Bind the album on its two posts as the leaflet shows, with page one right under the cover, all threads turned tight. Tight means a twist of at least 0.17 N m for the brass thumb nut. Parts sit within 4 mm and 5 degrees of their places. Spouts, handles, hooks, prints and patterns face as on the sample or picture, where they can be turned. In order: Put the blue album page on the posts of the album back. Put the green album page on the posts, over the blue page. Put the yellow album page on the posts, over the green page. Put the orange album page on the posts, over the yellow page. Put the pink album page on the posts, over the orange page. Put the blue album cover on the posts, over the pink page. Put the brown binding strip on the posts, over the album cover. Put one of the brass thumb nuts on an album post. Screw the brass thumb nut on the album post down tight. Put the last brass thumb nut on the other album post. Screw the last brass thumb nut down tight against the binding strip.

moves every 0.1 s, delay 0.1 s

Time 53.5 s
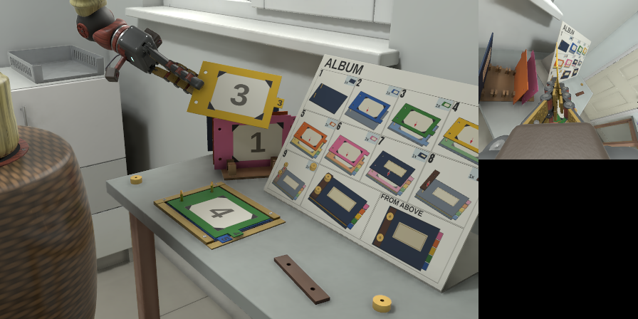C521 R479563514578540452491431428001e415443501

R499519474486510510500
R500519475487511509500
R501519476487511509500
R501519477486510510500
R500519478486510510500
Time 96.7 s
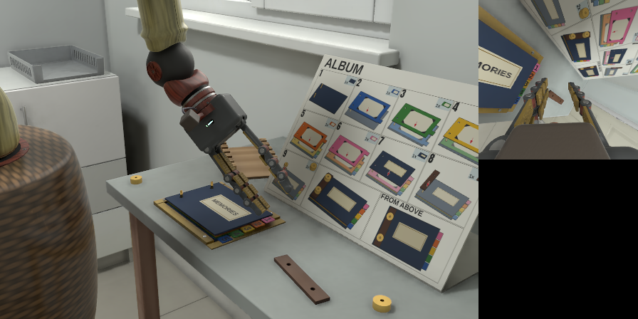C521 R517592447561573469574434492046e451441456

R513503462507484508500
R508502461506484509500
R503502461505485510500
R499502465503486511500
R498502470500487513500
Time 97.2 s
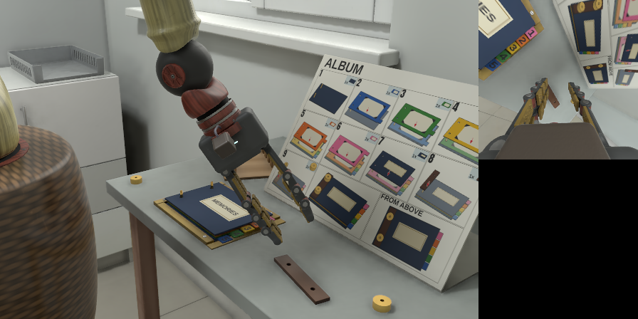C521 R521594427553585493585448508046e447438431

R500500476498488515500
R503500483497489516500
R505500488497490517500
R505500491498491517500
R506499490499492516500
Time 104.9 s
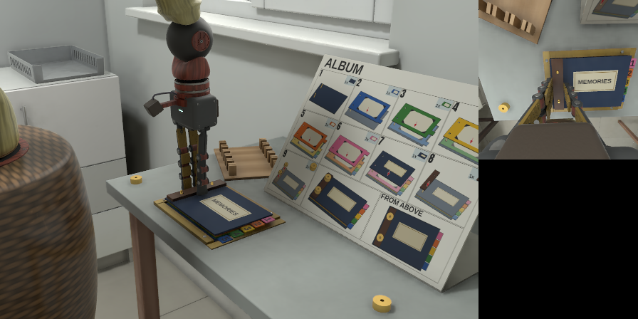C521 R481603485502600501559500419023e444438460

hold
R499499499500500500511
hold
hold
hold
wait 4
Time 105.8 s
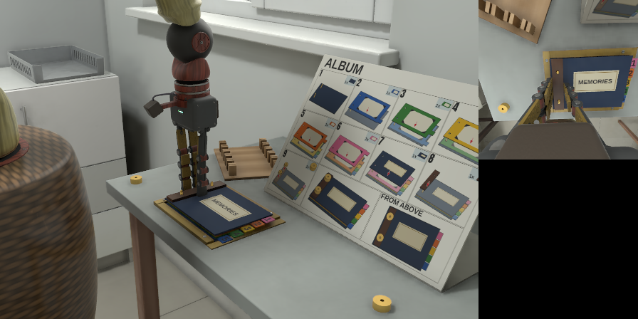C521 R481603485502600501559500419028e444438460

hold
hold
R500493499500500500512
R500482499
R506473506500504500500
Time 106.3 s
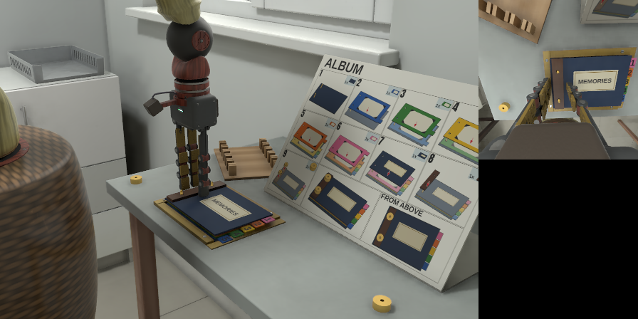C521 R481600485501600501559500419044e442437459

R517471518500510501500
R527478530499515502500
R533488539499518502500
R534495543499519502500
R533497543500518501500
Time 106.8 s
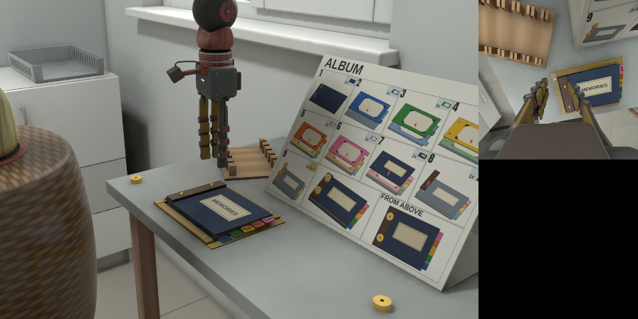C521 R494591501499600499536499407046e446437465

R532497543501518500500
R531497543501518499500
R531497543501518499500
R531497543501518499500
R529498541501517499500
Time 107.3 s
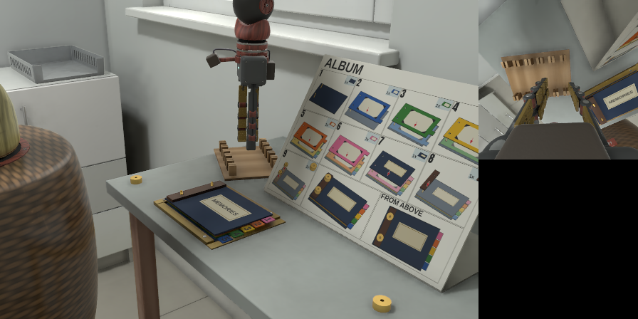C521 R511590525498600499504500400046e455446477

R525499535501515498500
R519499526501511498500
R512499518501508498500
R506500509501517499500
R503499503501537499500
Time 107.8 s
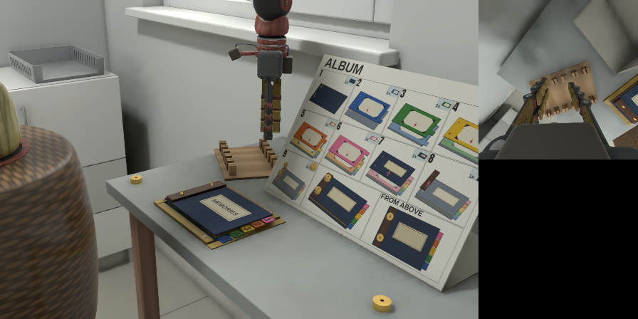C521 R519591538500600500479500402046e460453484

R501498499501552499500
R500498498501557499500
R499499498500558500500
R499499499500558500500
R500498499500545500500
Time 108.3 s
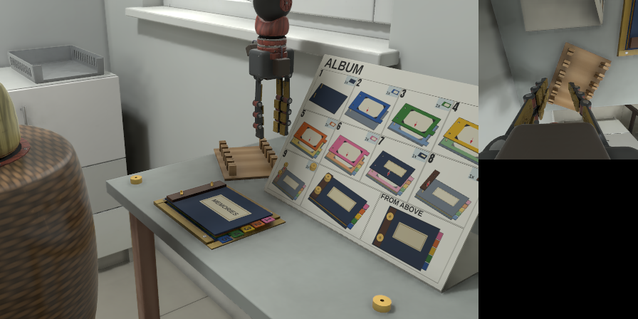C521 R520591538501600500407501464046e460453484

R500498499500523500500
hold
hold
hold
R499507498501499500488
R499516498
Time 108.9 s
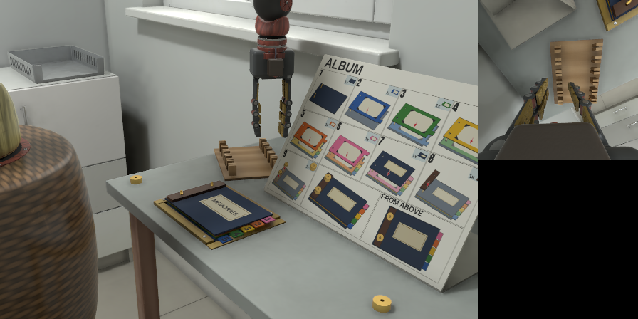C521 R520591538501600500401501484046e460454484

R499521497
R500520499
R499517498500500500460
R500512499
R500505499
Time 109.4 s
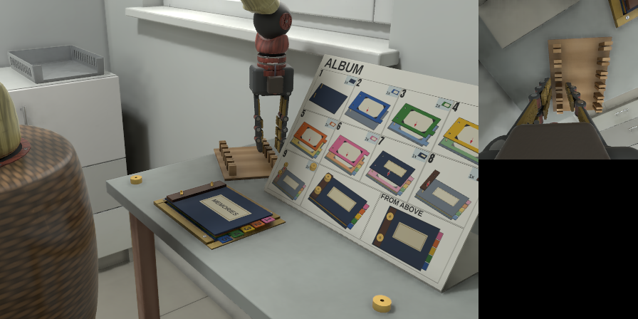C521 R520602538500600500401500483026e463460487

hold
hold
hold
hold
hold
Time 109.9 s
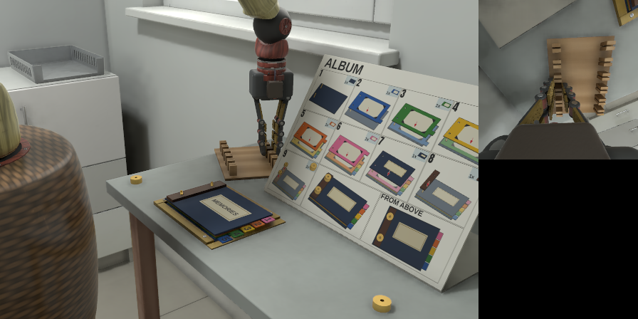C521 R519603538500600500401500483016e463460487

R501498498
hold
hold
hold
R498498501501495500500
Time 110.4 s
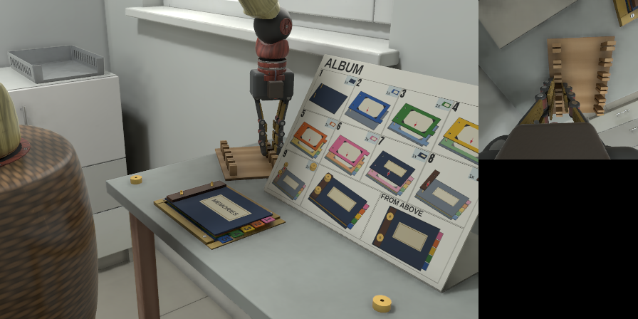C521 R520603538500600501401500483015e463460487

R498498503501490500500
R497498504500487500500
R497497504500486500500
R497497505500485500500
R496497506500483500500
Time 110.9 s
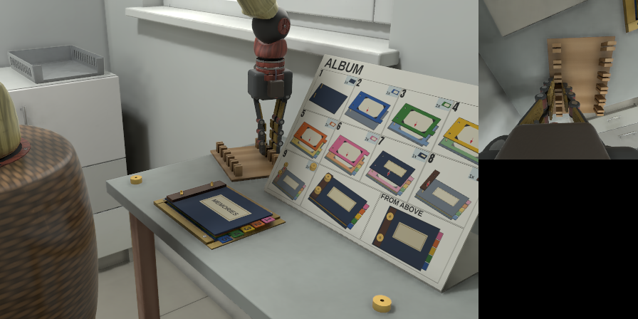C521 R519603540501600501406501465015e462460488

R495498506500482500500
R494498505500482500500
R494498504500482500500
R494498504500482500500
R494498504500482501500
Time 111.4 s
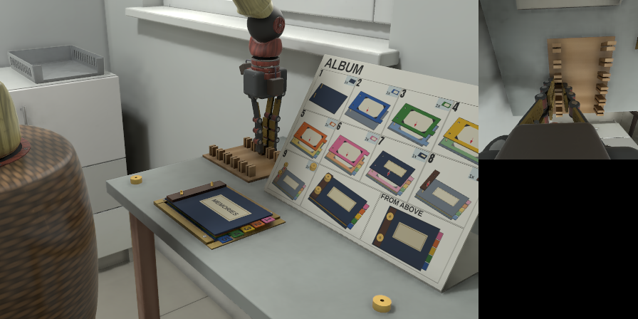C521 R516603543501600501422501437016e461460490

R493498504500482501500
R493498504500482500500
R492497503500482500500
R492497502500482500500
R493497502500482500500
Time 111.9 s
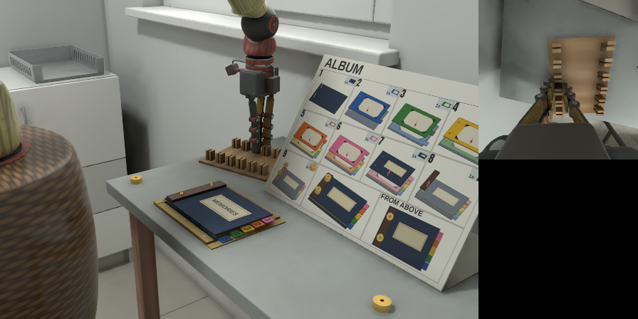C521 R512603546501600501446501416015e459460491

R493497502500482500500
R492498501500482500500
R492498500500482500500
R492498500500482500500
R492498500500482500500
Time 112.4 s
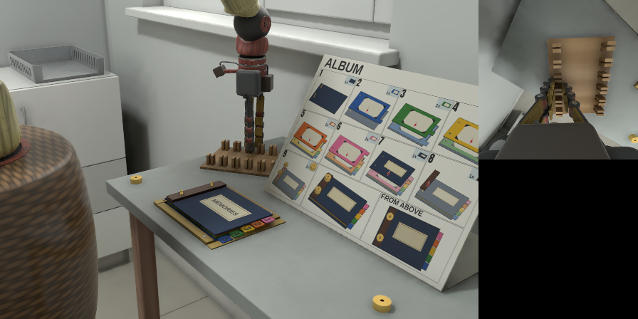C521 R509603547501600501476501403015e457459492

R491498499500482500500
R491498498500482500500
R491497497500482500500
R492497497499482500500
R492498496499482500500
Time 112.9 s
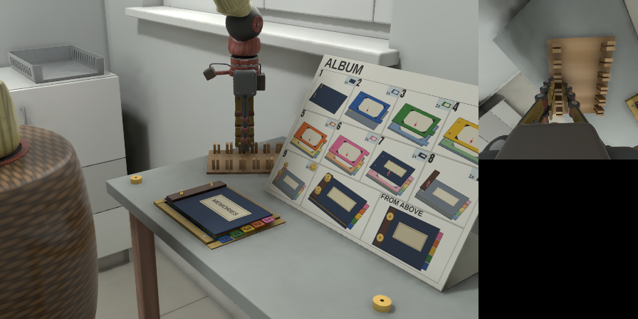C521 R504603547501600501509501400015e455457492

R493498496500482500500
R494498495500482501500
R497497494500481500500
R501497492500482500500
R506498490500484500500
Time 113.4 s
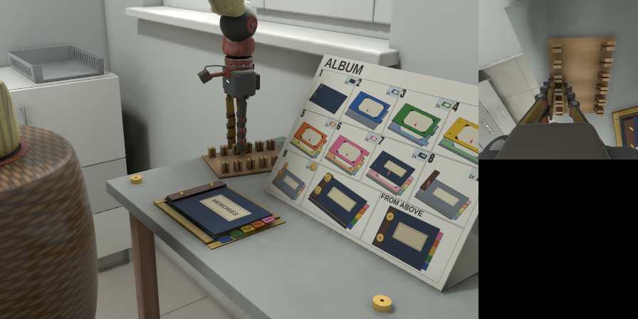C521 R502603545501600501541501409015e454456490

R510498489499486500500
R513498490500490500500
R513498491500493500500
R509498494
hold
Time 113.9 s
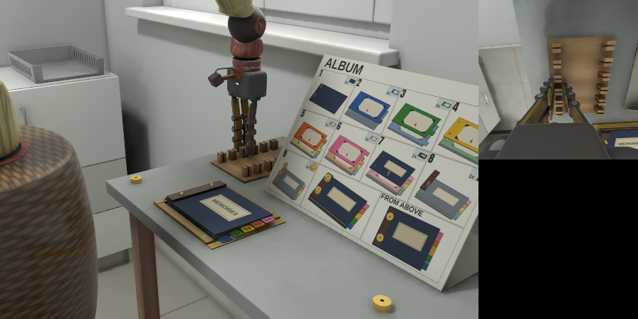C521 R507603540500600501558501418016e457456488

hold
hold
R500497499500500499518
hold
hold
hold
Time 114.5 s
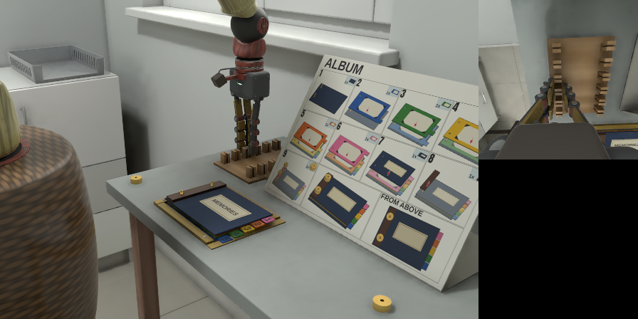C521 R507603540500600501558500418015e457456488

hold
hold
hold
hold
R499493498500499500512
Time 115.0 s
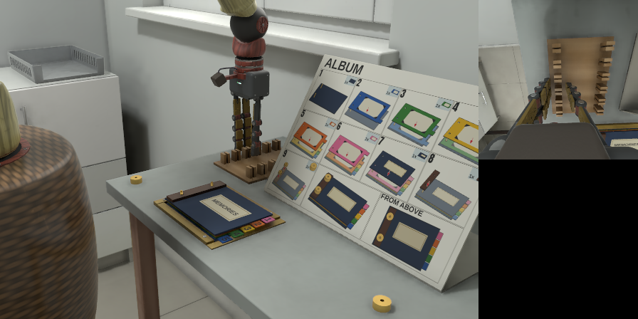C521 R507602540501600501558500418034e457456488

R497482497500498500500
R489474494500494500500
R476473488500488501500
R465479482499484501500
R459487478499482501500
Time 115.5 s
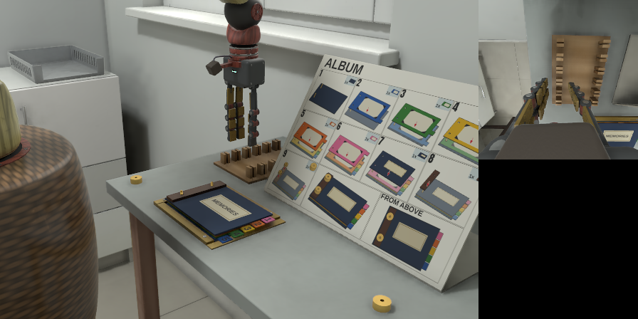C521 R501593537500600501567500426046e449446483

R457495476499482501500
R457500476499482501500
R457501476499482501500
R457502475499481501500
R457501475500481501500
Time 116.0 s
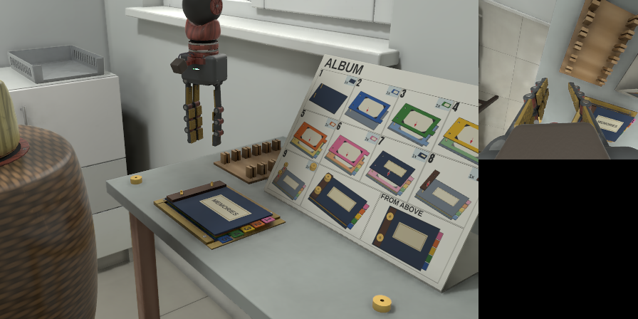C521 R479592525500600499588499452046e437438476

R457501475500482500500
R457502474500482500500
R458502474500482501500
R461503476501484501500
R467502480501486500500
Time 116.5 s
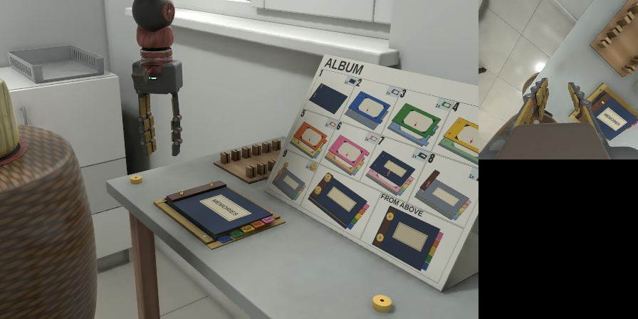C521 R456594512501600500599499483046e426433470

R475503483500489500500
R484503489500492501500
R492503494500495501500
R497501497
hold
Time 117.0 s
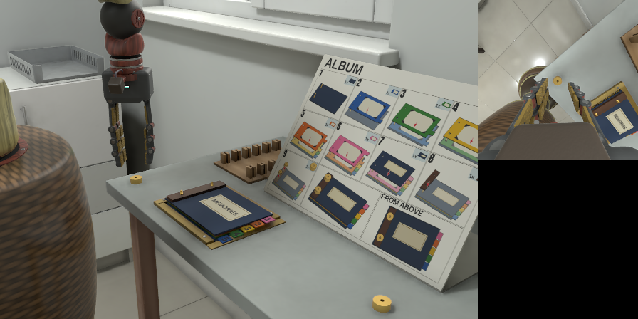C521 R447596506501600500600499499046e423432468

hold
R499506499500500501494
R499515500
R500519500
R500516500
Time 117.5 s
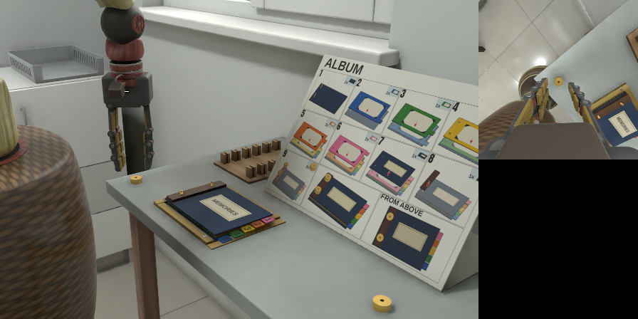C521 R447600507500600500600500499046e426436473

R500512499
R499509498501500500460
R500504498501500500461
R500500499
hold
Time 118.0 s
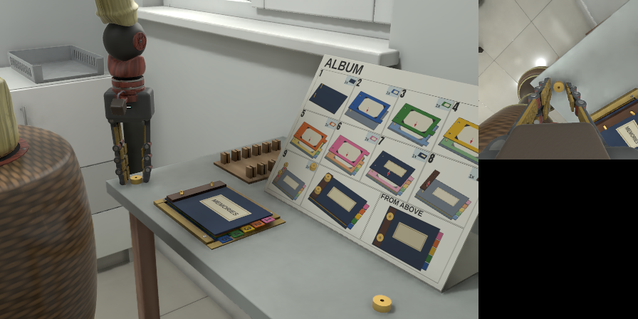C521 R447606507500600500600500499025e428439475

hold
R506489497499495500500
R514479496499491500500
R526474493500487500500
R536477489500484500500
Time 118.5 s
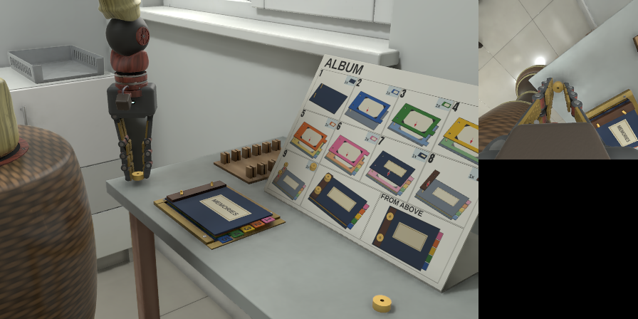C521 R450601506500600500600500507022e428435470

R544482487500482500500
R546486485499481500500
R546489484499481500500
R545490484500482499500
R539494485500484498500
